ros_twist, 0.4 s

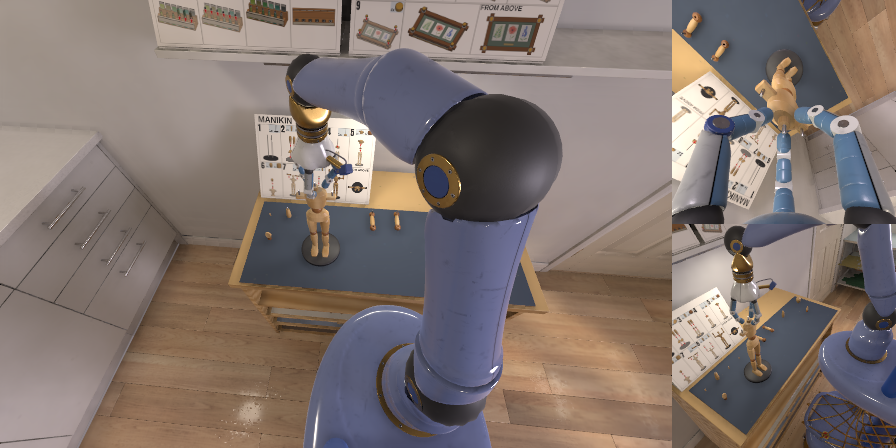R 444 245 322, 2 3 -100, -38 92 2, 30, tips 0 -23 146, 20 11 147, -20 11 147. Base. Camera 12 157 789, 57 5 -82, 9 -100 0

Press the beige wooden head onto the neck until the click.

twist: {linear: {x: 0.001, y: -0.002, z: 0.043}, angular: {x: 0.00, y: 0.00, z: 0.00}}
gripper: {position: 0.030}
thumb: {thumb_x: 0.000, thumb_y: 0.000, thumb_z: 0.000}
index: {index_x: 0.000, index_y: 0.000, index_z: 0.000}
middle: {middle_x: 0.000, middle_y: 0.000, middle_z: 0.000}
cmd_vel: {linear: {x: 0.000, y: 0.000}, angular: {z: 0.000}}
